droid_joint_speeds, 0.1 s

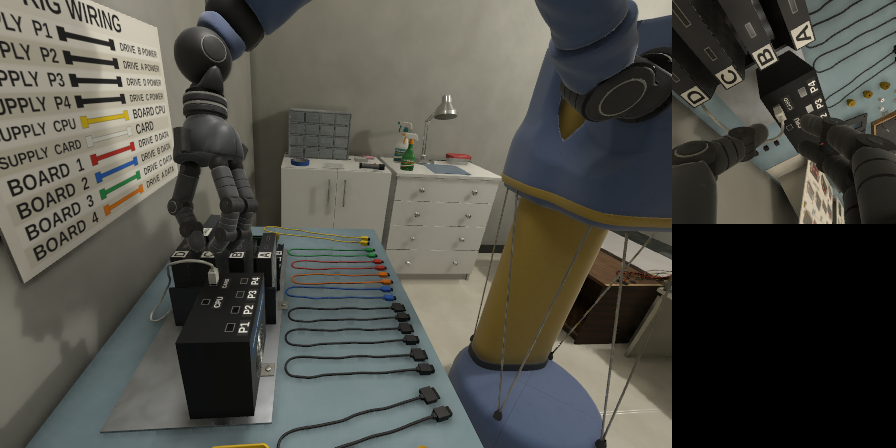R joints 154 49 104 82 47 34 70, 378 -1046 1016, 37 6 -93, 44 87 24, 33, tips 0 -29 177, 15 27 178, -15 27 178. Torso joints 684. Base. Camera 788 -901 1231, -91 9 -41, 7 100 7

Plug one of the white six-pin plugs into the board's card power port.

[-0.12, 0.10, 0.14, -0.06, -0.07, -0.07, -0.02, 0.78, 0.000, 0.000, 0.000, 0.000, 0.000, 0.000, 0.000, 0.000, 0.000, -0.001, 0.000, 0.000, 0.00]
